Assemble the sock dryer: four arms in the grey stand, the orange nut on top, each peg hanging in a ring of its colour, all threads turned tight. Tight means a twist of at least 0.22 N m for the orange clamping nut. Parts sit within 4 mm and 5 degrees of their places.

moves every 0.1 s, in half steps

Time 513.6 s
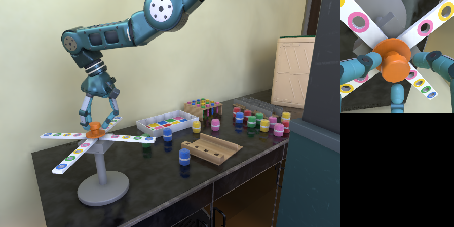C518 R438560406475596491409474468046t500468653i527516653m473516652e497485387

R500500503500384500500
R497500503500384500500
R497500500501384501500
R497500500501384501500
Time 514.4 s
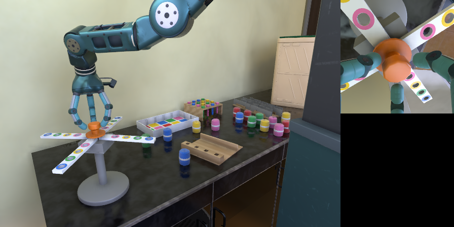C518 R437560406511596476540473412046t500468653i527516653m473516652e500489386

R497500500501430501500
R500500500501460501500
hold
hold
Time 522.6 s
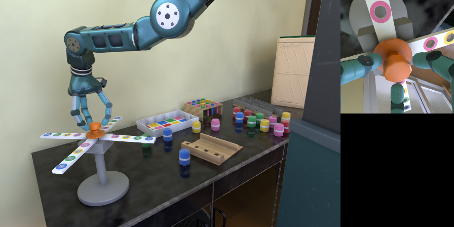C518 R437560406517596480560474424045t500469652i527516652m473516652e501489386

hold
hold
R503502500t500502500i498499500m502499500
Rt500507500i493496500m507496500
Rt500511500i490494500m510494500
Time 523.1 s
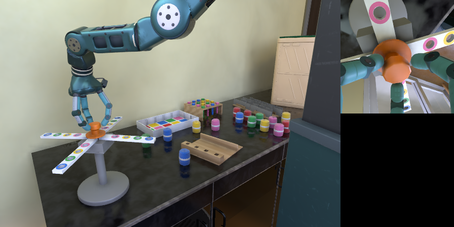C518 R438560406516596479560474424037t500473652i523513652m477513653e501490386

Rt500501500i499499500m501499500
Rt500503498i496498497m504498497
Rt500508496i490494494m511494494
R501500499500502500500t500512495i486492493m514492493
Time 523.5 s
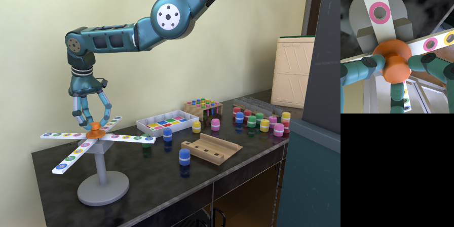C518 R438560406516596479560474424033t500474652i521512651m479512651e501490386

R500498500500520500500i488493494
R501498501500544500500
R503498500500570500500
R503498500500588500500
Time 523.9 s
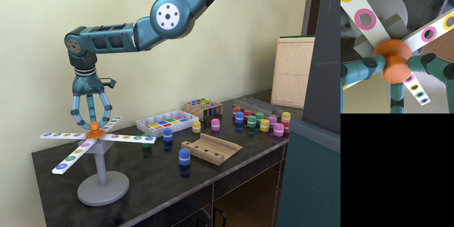C518 R438560406507597475528474408032t500474652i520512651m479512651e501489386

R504498499500598500500
R504498499500600500500
R504498499500600500500
R504498499499600499500
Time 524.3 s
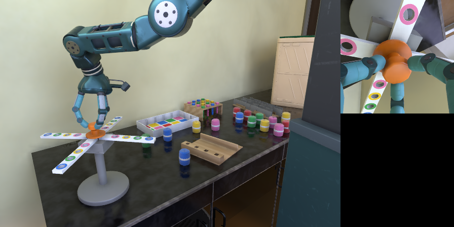C518 R438560406489597477460474412032t500474652i520512651m479512651e500488386

R503498497499600499500
R503498497499600499500
R503498497500600500500
R503498497500600500500
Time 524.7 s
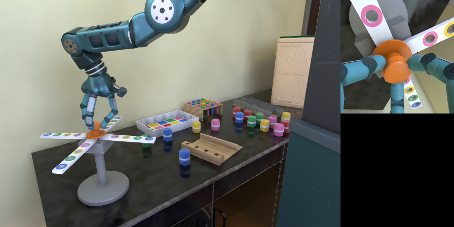C518 R438560406476597490412474461032t500474652i520512651m479512651e498486387

R501498496500600500500
R501498496499600501500
R501498496499598501500
R501498496497598500500
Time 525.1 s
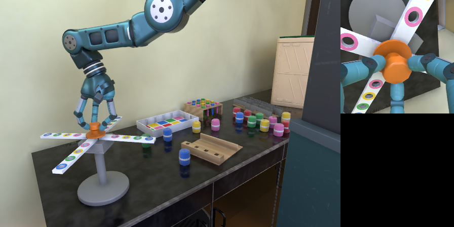C518 R438560406475597508408474529032t500475652i520512651m479512651e498486387

R499498496499600499500
R499498496500600500500i489493495m512492494
R499498496500600500500i489493495m512492494
R497498497499600501500i489493495m512491494
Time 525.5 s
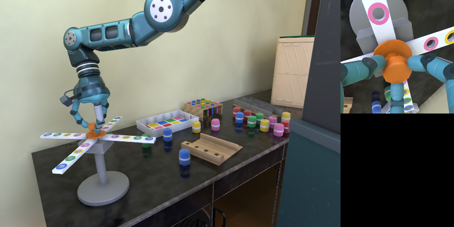C518 R438561406487597522450475583032t500475652i521512651m479512651e498485388

R497498497499600501500i489493495m512491494
R497498497501600501500i489493495m512491494
R496498499501600501500i489492495m512491494
R496498499501600501500i489492495m512491494
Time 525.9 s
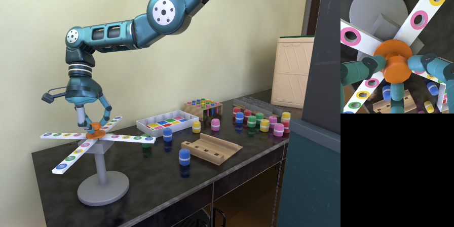C518 R438561406505597525517474595032t500475652i521512651m479512651e499487388

R497498500500600503500i489492495m512491494
R497498500501600501500i489492495m512491494
R497498503500600500500i488492494m512491494
R497498503501596501500i488492494m511492494
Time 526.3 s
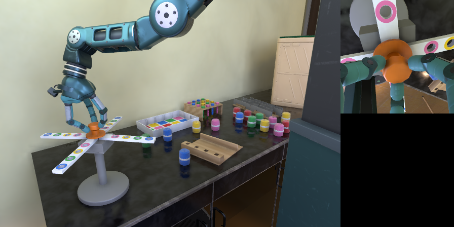C518 R438561406521597515576474560032t500475652i521512651m479512651e501488387

R499498501501582501500i489492494m511492494
R499498501501562501500i489492495m511491494
R500498500501534501500i489492495m511492494
Ri489492495m511491494
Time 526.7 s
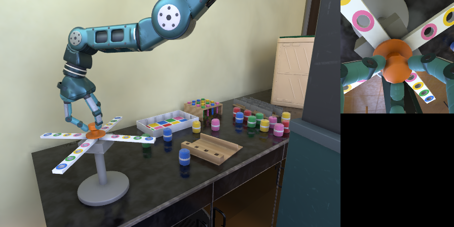C518 R437561406525597506593475528032t500475652i521512651m480512651e502490387

Ri489492495m511491494
Ri489492494m511492494
Rt500508497i491494496m509494496
Rt500503499i497498499m503498499
Rt500499500i501500500m499500500
Rt500499500m499501500
R500500500t500498500i501501500m498501500
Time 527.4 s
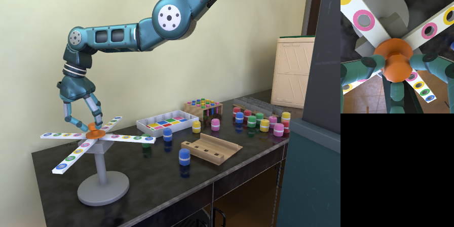C518 R437560405524597507593475528036t500473652i523513652m478512652e502490387

Rt500497500i501501500m498501500
Rm498501500
Rt500499500i501501499m498501500
hold
Ri501501500m498501500
R500500500500496500500t500499500i502501501m498501500
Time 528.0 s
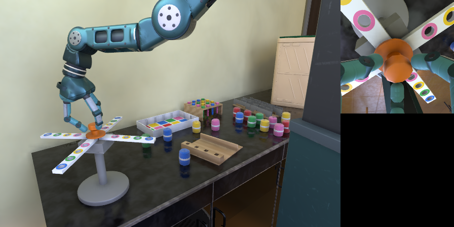C518 R437560405524597507592475528041t500471652i525514651m476514652e502490387

R500500500500474500500t500498500m498501500
R501498499500448500500
R503498497500418500500
R503500497500398500500
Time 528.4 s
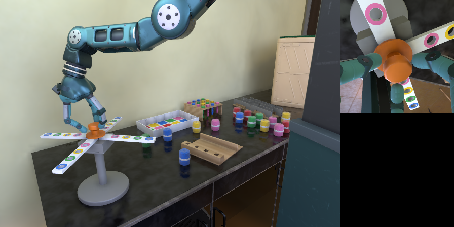C518 R438560405521597515577474559044t500469652i526515652m474515652e501489387

R504500499500388500500
R503500500500384500500
R503498500500384500500
R503498500500384500500
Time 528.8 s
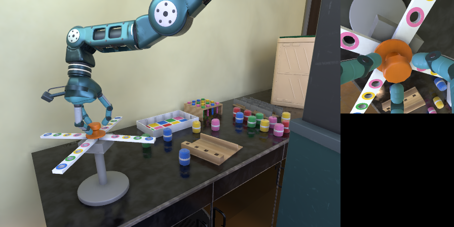C518 R438560405502597526509474596045t500469652i526515652m474515652e500488388

R503500500500384500500
R503500500500384500500
R503500503500384500500
R503500503500384500500
